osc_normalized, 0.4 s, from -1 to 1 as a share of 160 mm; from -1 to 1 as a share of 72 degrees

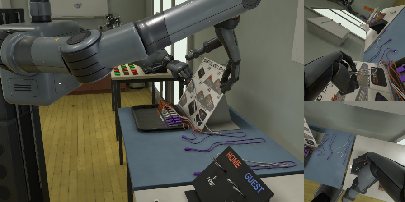R 589 -137 385, -62 24 -75, 78 15 -61, 96, tips 17 -13 122, 29 106 123, 6 107 125, -18 107 121. L 494 474 187, 56 -4 -83, -56 72 -41, 0, tips 17 -33 107, 25 -55 109, 6 -44 68, -13 -42 60. Base. Camera 597 -975 558, -18 94 -30, 98 18 -1

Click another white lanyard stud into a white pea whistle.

[0.000, 0.000, 0.000, 0.000, 0.000, 0.000, -1.00, 0.000, 0.000, 0.000, 0.000, 0.000, 0.000, 0.000, 0.000, 0.000, 0.000, 0.000, 0.000, -0.003, -0.494, 0.049, -0.193, 0.275, -0.175, 1.00, 0.000, 0.000, 0.000, 0.000, 0.000, 0.000, 0.000, 0.000, 0.000, 0.000, 0.000, 0.000, 0.000, 0.000, -0.001]
